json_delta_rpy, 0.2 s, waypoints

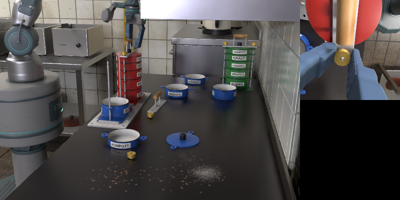R 482 128 239, -7 2 -100, -95 32 8, 24. Base. Camera 770 -1426 505, -12 94 -32, 99 13 0

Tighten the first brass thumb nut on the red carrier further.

{"arm": {"position": {"x": -1.1, "y": 1.2, "z": -0.3}, "rotation": {"roll": 0.0, "pitch": 0.0, "yaw": -1.3}, "grip": 0.37}, "base": {"forward": 0.0, "left": 0.3, "turn_left": 0.0}}
